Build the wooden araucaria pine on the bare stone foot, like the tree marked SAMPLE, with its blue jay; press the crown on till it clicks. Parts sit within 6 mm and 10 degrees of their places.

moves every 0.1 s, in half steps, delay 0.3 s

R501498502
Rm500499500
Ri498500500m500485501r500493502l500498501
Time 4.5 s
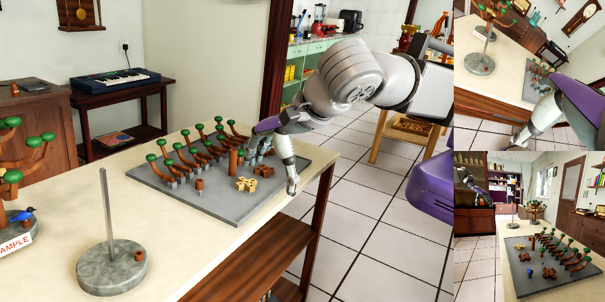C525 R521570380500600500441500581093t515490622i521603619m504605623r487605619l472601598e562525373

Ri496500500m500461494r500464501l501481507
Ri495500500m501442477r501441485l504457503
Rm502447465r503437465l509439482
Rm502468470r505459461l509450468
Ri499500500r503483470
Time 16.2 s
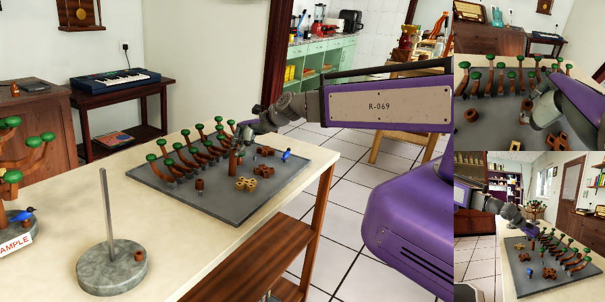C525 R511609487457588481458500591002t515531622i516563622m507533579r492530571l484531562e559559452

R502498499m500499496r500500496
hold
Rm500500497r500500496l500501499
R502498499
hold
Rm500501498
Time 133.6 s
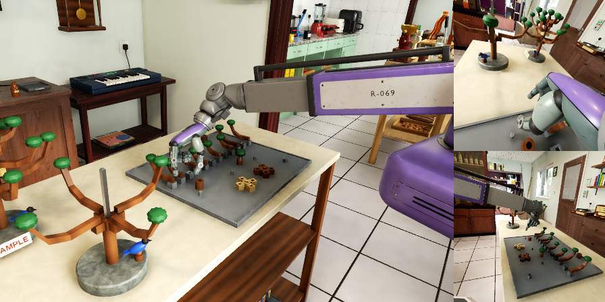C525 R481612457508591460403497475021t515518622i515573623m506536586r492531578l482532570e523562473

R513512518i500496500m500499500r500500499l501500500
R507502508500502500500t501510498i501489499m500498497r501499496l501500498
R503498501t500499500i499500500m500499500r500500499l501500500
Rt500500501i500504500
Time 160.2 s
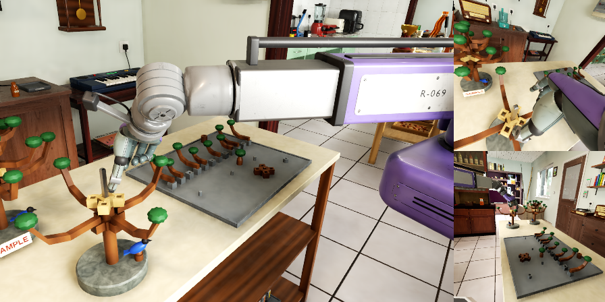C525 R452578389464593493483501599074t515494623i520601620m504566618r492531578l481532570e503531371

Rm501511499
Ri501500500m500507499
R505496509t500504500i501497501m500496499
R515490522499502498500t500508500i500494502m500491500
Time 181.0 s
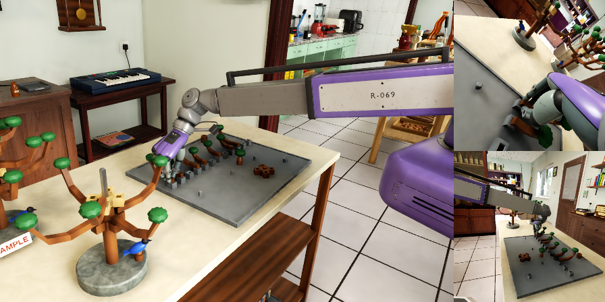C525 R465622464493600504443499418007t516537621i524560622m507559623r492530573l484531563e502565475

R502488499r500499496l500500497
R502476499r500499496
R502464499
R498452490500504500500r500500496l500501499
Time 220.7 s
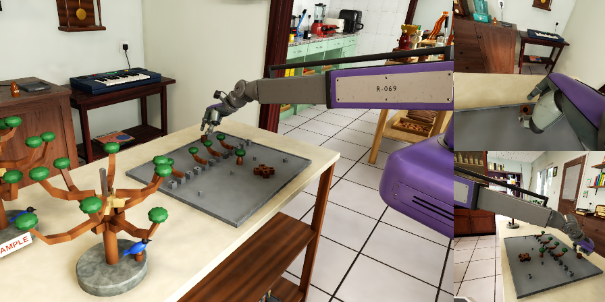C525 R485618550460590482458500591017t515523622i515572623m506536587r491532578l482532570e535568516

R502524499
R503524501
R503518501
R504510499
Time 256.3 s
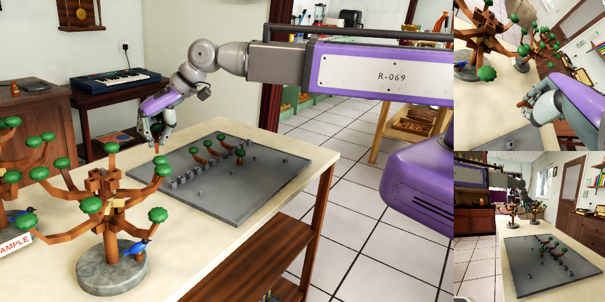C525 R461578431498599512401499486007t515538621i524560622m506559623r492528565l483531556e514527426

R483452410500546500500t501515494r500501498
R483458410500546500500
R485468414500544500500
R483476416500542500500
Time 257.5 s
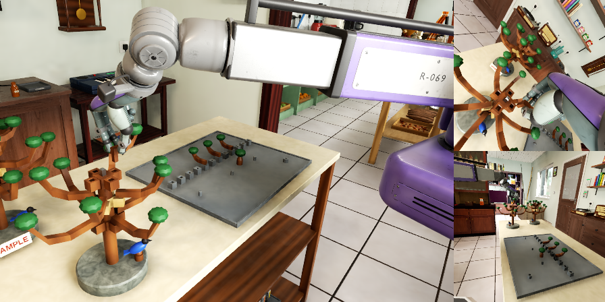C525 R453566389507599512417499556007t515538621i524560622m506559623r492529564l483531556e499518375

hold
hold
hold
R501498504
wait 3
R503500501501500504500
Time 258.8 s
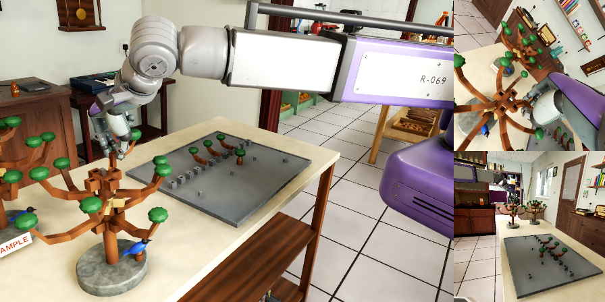C525 R453567388503599513416495554007t515538621i524560622m506559623r492529564l483531556e501520374

R501510502
R501508502
R501508502
R503506501500498500500
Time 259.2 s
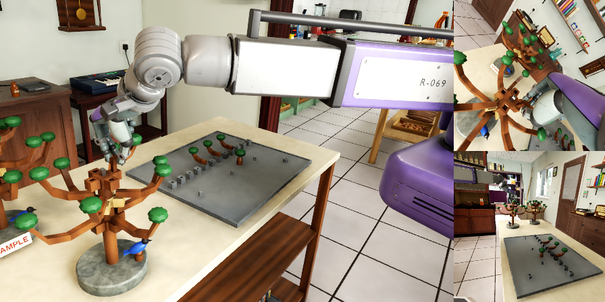C525 R453570388502599514416494554007t515538621i524560622m506559622r492529564l483531556e502522374

R502506499
R502508499
R501506502
hold
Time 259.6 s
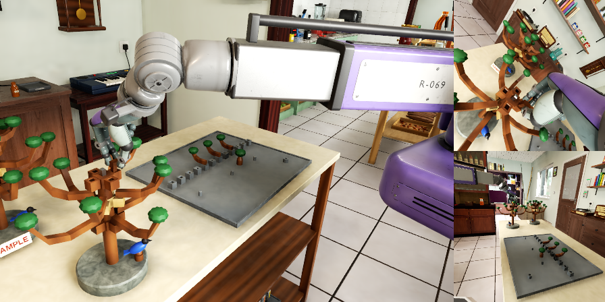C525 R453572388502599514416494553007t515538621i524560622m506559622r492529564l483531556e502523374

hold
hold
Rt500507498i499497500m500495498r500500499
Rt499500500i500499500m499500500r500500501l500500501
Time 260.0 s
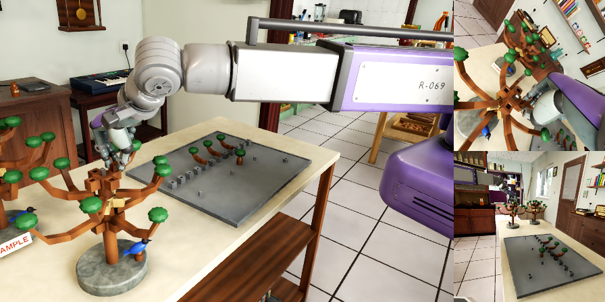C525 R452573389502599514416494553007t515538621i524560622m506559622r492529564l483531556e502524374

Rt500499500i500501500m500501500r499500500l499500500
Rr500500499l500500499
Rt500500499i500501500m500501500r500500499l501500500
Rt500499500i500502500m500501500l501500500
Rt500497500i500505500m500503500
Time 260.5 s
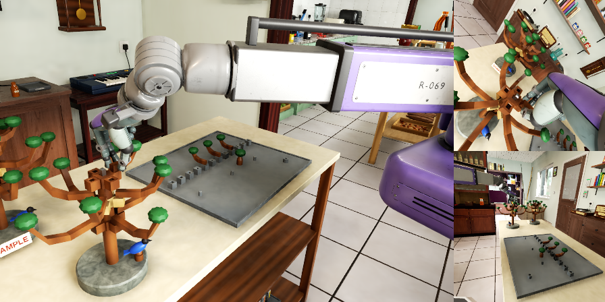C525 R452572389502599514416494553011t515536622i524561623m506561623r492529565l483531556e502524374

Ri500503500
Rt500497500r500500503l500500502
Rt500497500m500501500r500499505l500500509
R502496499m500501500r499502509l500500507
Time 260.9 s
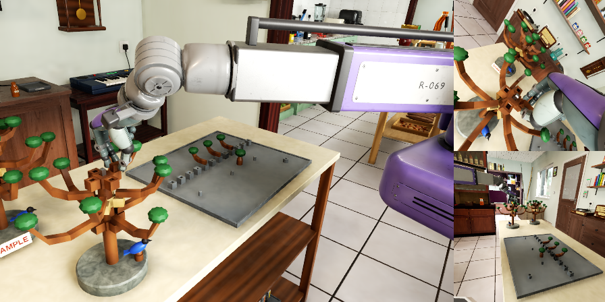C525 R452573389502599514416494553016t515533622i524565623m506563623r492529565l483531556e502524374

R502492499r499502507l499501510
R503486501r499501504
R503476501r500501503
R500460504500496500500r500501503
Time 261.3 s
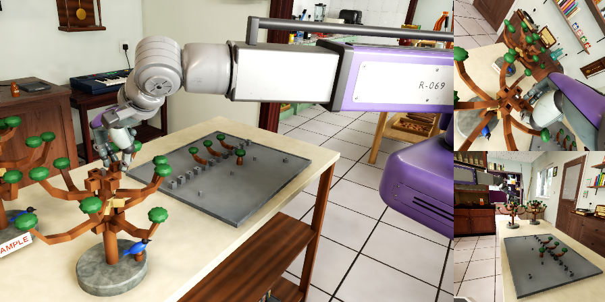C525 R452572388502599514416494553019t515531622i524565623m506565623r492530574l482531565e502524374

R496440506497488499500l500501502
R496428517497480497500l500501502
R504430533498474494500l500501502
R514448555498470494500r500500501
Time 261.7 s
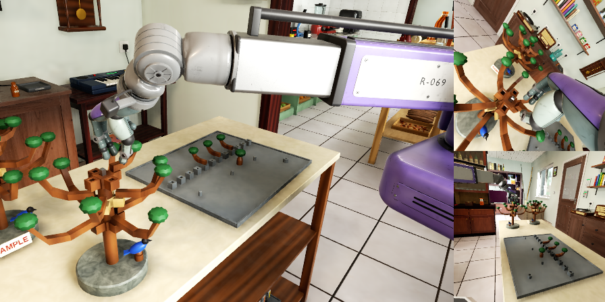C525 R452565389502599514414495551019t515531622i524565623m506565623r492531577l482531568e502518375

R525472572499466496500
R530496585497462499500
R535516594499460498500
R539534603499458498500
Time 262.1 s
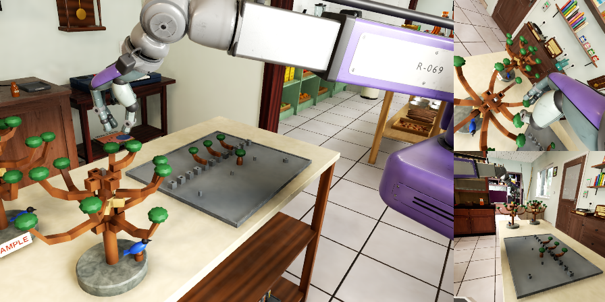C525 R454555400503599513405499530019t515531622i524565623m506565623r492531578l482532570e505509388

R541548609499458498500
R542558612497458499500
R543566614498456501500
R544570616500456500500
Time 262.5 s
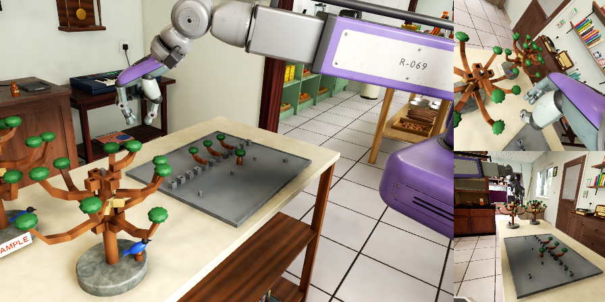C525 R461562419501599513400500503019t515531622i524565623m506565623r492531578l482532570e513513410

R544574616500456500500
R546576615500456500500
R546578615500456500500
R546578615500456500500
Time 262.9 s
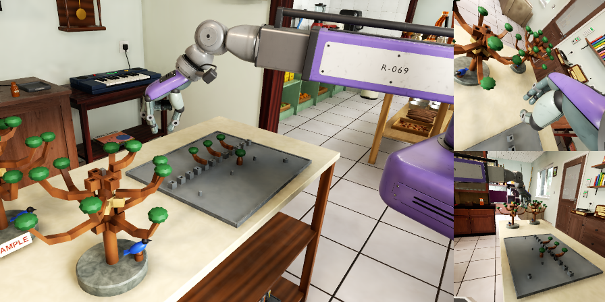C525 R469577441497599511404500474019t515531622i524565623m506565623r492531578l482532570e519525435

R544580616500456500500
R542578612500458500500
R541576609502460499500
R539574605501462497500
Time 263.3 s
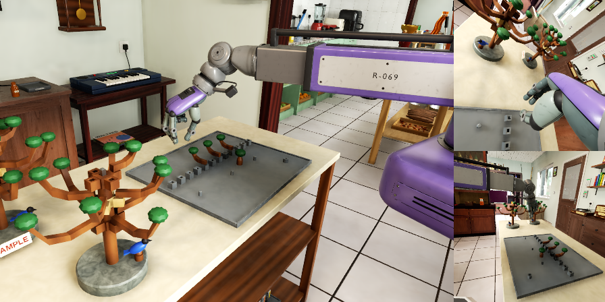C525 R476590461494599510413500450019t515531622i524565623m506565623r492531578l482532570e523538460

R536570600501464497500
R531564589500468500500
R527558577500472500500
R521546562500478500500
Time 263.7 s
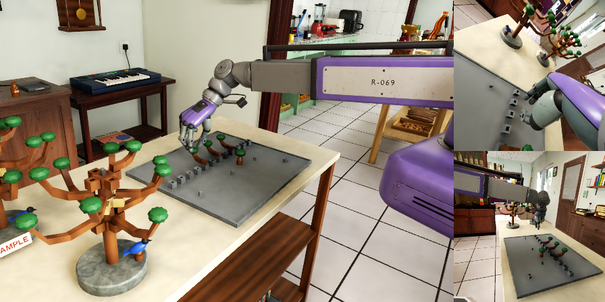C525 R483605481492599508429500430019t515531622i524565623m506565623r492531578l482532570e523550483

R515536546502486499500
R509522529502492499500
R505510513
hold
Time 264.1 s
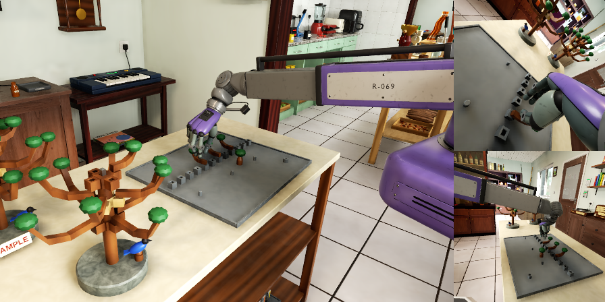C525 R487616494490599506441500419019t515531622i524565623m506565623r492531578l482532570e523559498

R504498499500500500500
hold
R502498499
R502504499
R502510499499498498500
R504516499
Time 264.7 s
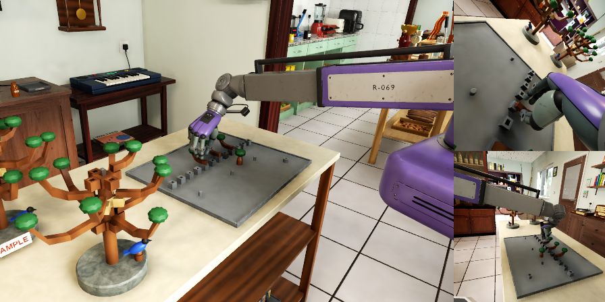C525 R487617495491599507442500418019t515531622i524565623m506565623r492531578l482532570e522561500

R502520499
R502518499
R502512499
hold
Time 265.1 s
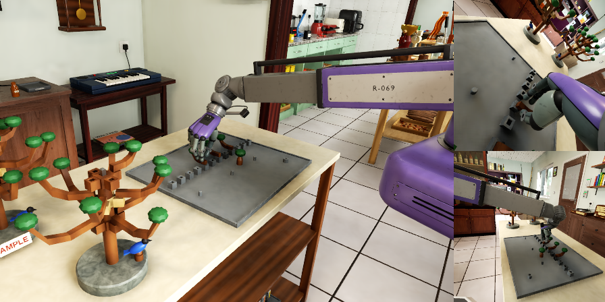C525 R487619495492599506443500418019t515531622i524565623m506565623r492531578l482532570e522563500

hold
Rt500501500m500498500
Rt500505500i500496500m500495500
hold
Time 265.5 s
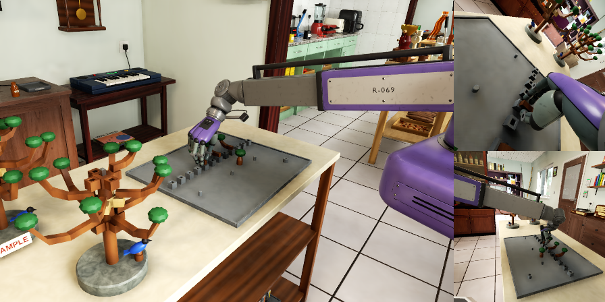C525 R487622495492599506443500418019t515531622i524565623m506565623r492531578l482532570e522565500

Ri500496500m500495500
Rt500504500i500496499m500495500
Rt500499500i500495499m500499500
hold
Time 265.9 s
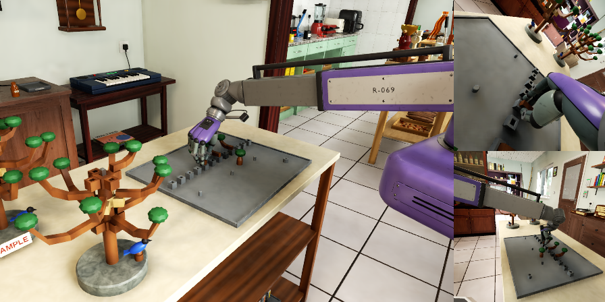C525 R487622495492599506443500418011t515535622i524561623m506560623r492531578l482532570e522565500

Rt500504498i500502500m500497498r500500499
Rt501513496i499500500m500493497r500499497l501500498
Rt502519493i499497499m500490496r500499496l502499496
Rt502518493i499493498r500499496
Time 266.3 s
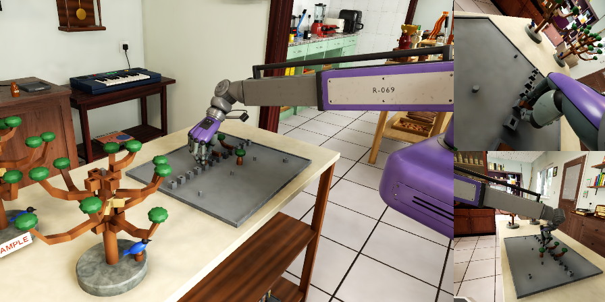C525 R487622495492599506443500418010t515534622i524560622m506559623r492531578l482532570e522565500

R502498499i499492498m499490496r500499496l502499496
Rr500499496l501499496
Rm499489495r500499496
Rr500499496l501499496
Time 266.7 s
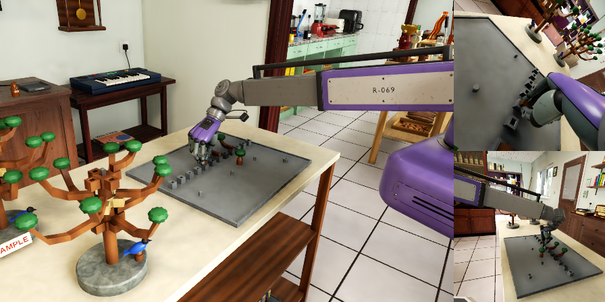C525 R487622495492599506443500418007t516537621i524560622m507558623r492530574l483531566e522565500

Rr500499496l501500496
hold
Rt501516493i499494498r500499496
R504498499r500499496l500500498
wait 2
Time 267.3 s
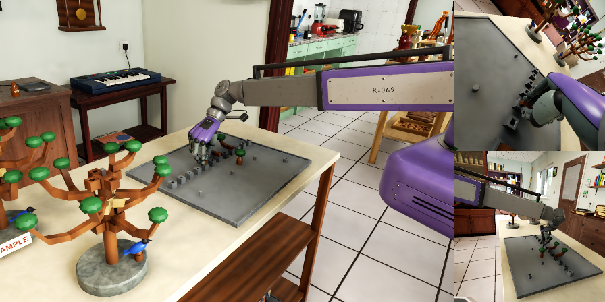C525 R487622495492599506443500418007t516537621i524559622m507558623r492528569l484530559e522565500

hold
R504492499r500501498l500501500
R504484499
R502470499
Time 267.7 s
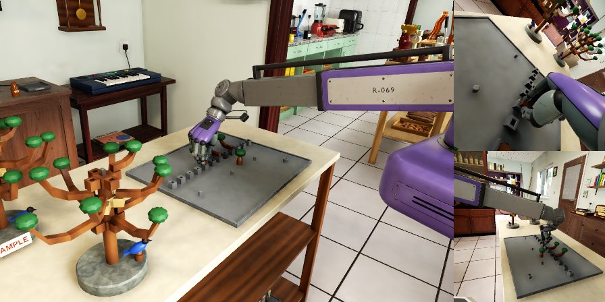C525 R487622495491599506443500418007t516537621i524560622m507558623r492527566l483530557e522565500

R500458496
R494444479t501516494r500501498
R486436458
R477428438
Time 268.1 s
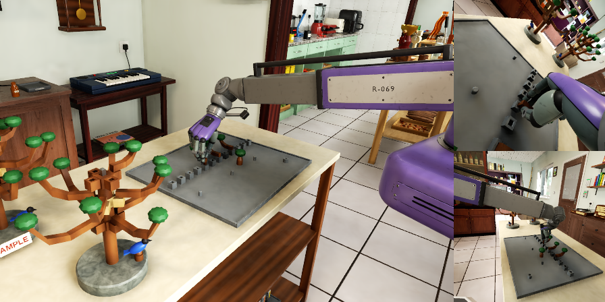C525 R487617495491599506443500418007t516537621i524560622m507558623r492528565l483531557e522561500

R471426423
R467426412
R464428405
R460428400
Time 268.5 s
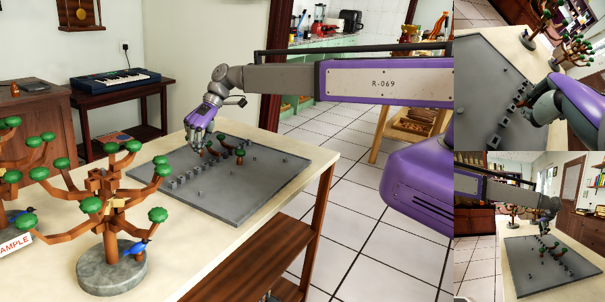C525 R482603482492599507443501418007t516537622i524560622m507558623r492529564l483531557e519550490

R458428394
R457428390498498501500
R456428388
R456430388
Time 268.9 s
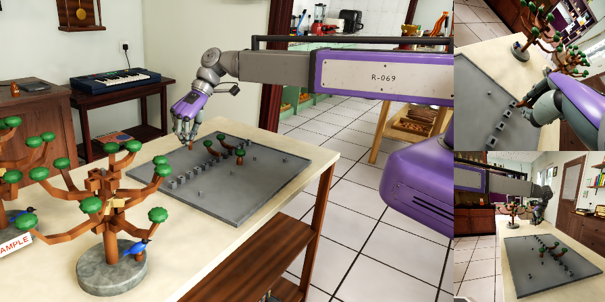C525 R475591465492599507443501418007t516537622i524560622m507558623r492529564l483531557e513538473

R453430387
R451434386501500502500
R451438386
R451444388
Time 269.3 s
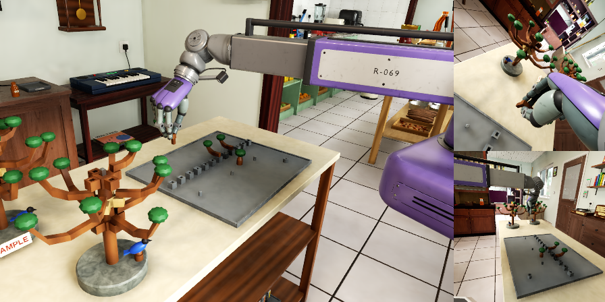C525 R466577444492599506443501417007t516537622i524560622m507558623r492529564l483531557e506527455

R449448387499498503500
R447458387
R446468390
R447478394
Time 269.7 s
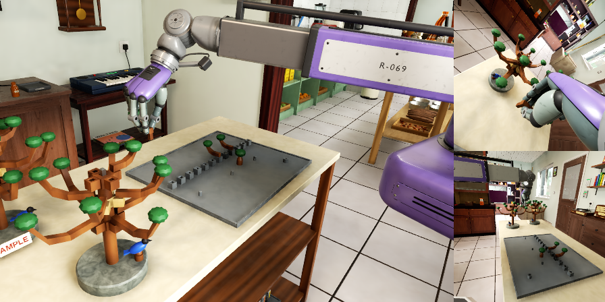C525 R456567422491599507444501417007t516537622i524560622m507558623r492529564l483531557e497518436

R452490396
R464502409
R474512420
R486518439
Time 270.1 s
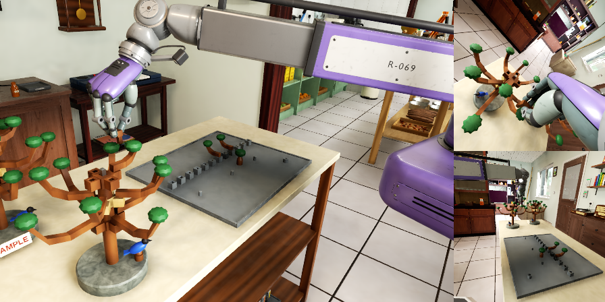C525 R445562398491599507444501417007t516537622i524560622m507558623r492529564l483531557e488514419

R495518457t502515494m498488495
R500512478
hold
hold
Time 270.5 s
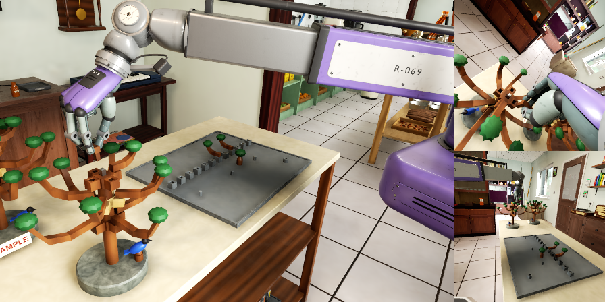C525 R442566388491599507444501417007t516537622i524560622m507558623r492529564l483531557e484517408

hold
hold
R502498499498498501500
R502500499499492503500t500516494i499494499m499490495
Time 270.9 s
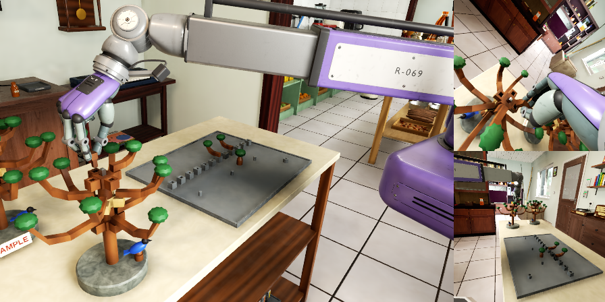C525 R442566387491599507444501417007t517536622i524560622m506557623r492529564l483531557e484517407

R503502501499488503500
R503504501501484504500
R501504502501484504500
R501506502
R503510501
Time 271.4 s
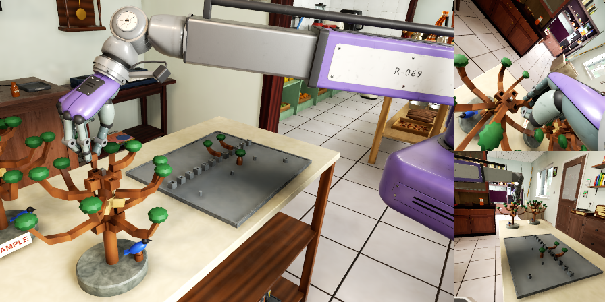C525 R442567387488599506451499413007t516536622i523560622m506557623r492529564l483531557e483518408

R503510501
R503510501t499516493m500491495
R503508501
R503508501
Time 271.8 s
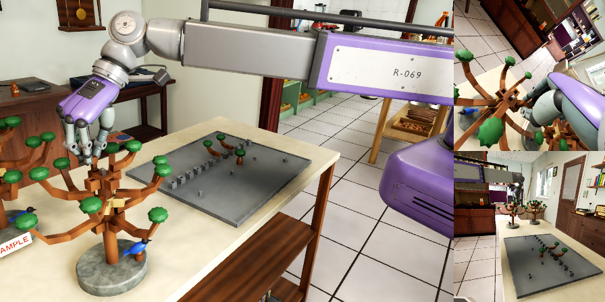C525 R441569387487599506454499411007t516536622i523560622m506557623r492529564l483531557e483520409

R502506499
R502506499
R502508499500502500500
R503508501
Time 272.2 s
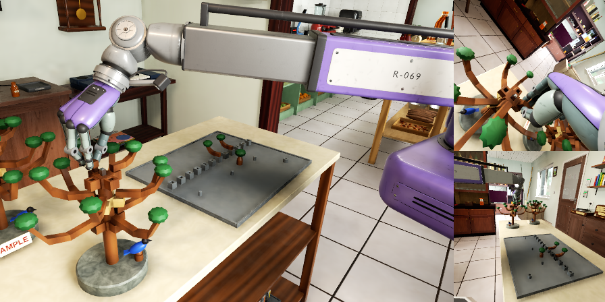C525 R442571387488599506454499411007t515537622i523559622m506558623r492529564l483531557e483521409

hold
hold
hold
Rt500511496i500496499m499492497
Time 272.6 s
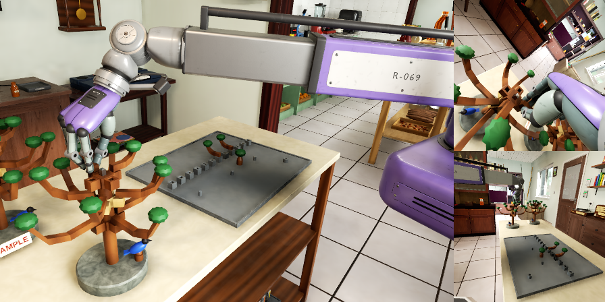C525 R442572387488599506453499412007t515537622i523559622m506558623r492529564l483531557e483523408

Rt500504499i500499500m500497499
Rt500499500i500501500m500501500r500499500
Rr500499500
Ri500501500m500501499r500500499
Rt500500499i500501500r500501500
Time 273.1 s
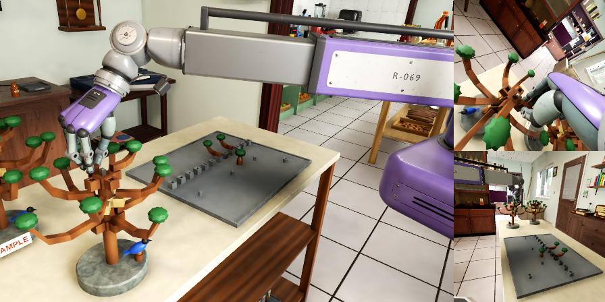C525 R442572387488599506453499412009t515535622i524560622m507559623r492529564l483531557e483523408

Rt500497500i500503501m500503500
Rt500495500i500505500m500505500r500500503l500500503
Ri500504500r499499506l500500505
Ri500502500r499501510l499500509
Rl500500505
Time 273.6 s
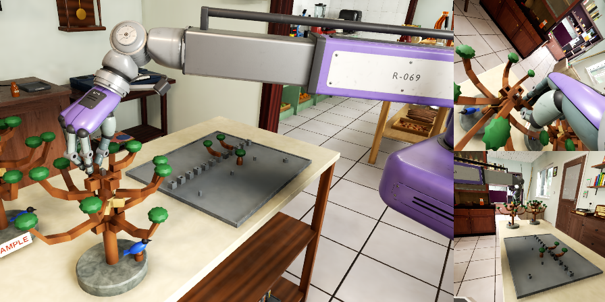C525 R442572387488599506453499412015t515532622i524563623m507562623r493529565l483531557e483523408

R503494501l500500506
R503488501r500502504l500501506
R503480501
R504470500500502500500l500501502
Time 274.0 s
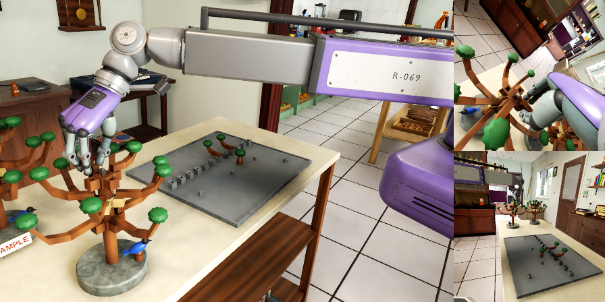C525 R442572387488599506453499412020t515530622i524565623m507565623r492530574l482531564e483523408

R514452510500512500500l500501502
R525436521499524503500
R533436541499540503500
R535448558499550503500
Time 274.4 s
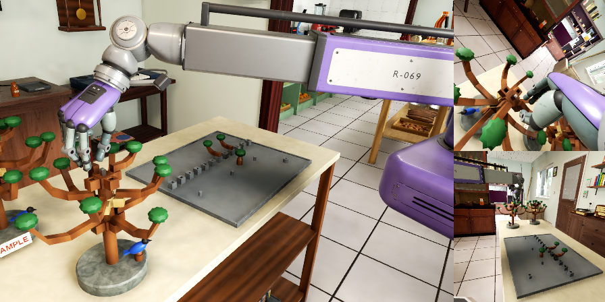C525 R442567387488599506451499413020t515530622i524565623m507565623r492532578l482532569e484518408

R536470574498558501500
R540488583496564501500
R545508592497570503500
R549520595497574503500
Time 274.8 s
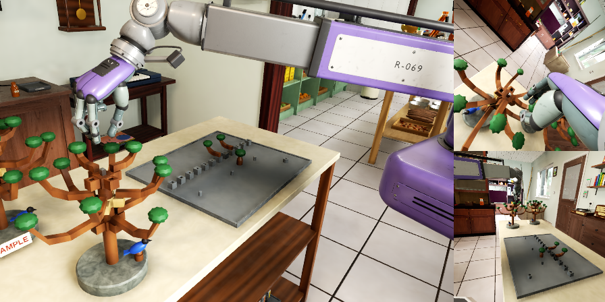C525 R448558395489599508431498428021t515530622i524565623m507565623r492532578l482532570e497511412

R552532598499576503500
R553540600499576503500
R554546604499578503500
R555550605497580503500
